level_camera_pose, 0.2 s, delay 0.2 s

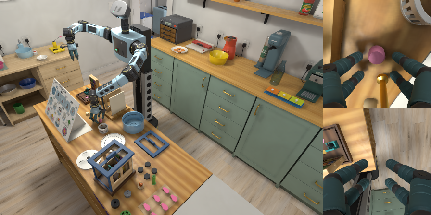R -731 817 1652, 0 100 1, -55 -1 83, 27, tips 19 -22 131, 19 22 131, -19 21 131, -19 -21 131. L -449 1078 1158, 0 100 0, -43 0 -90, 46, tips 19 31 131, 19 -31 131, -19 -31 131, -19 31 131. Base. Camera 1100, 2 63 77, 100 -4 0
R317704663500600501445499583027t500500500i500500500m500500500r500500500 L388770539500600500457500410046t500500500i500500500m500500500r500500500 B500500500

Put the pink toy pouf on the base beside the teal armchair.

Ri500501500 L388770539500600500457500410024t500487500i500509500
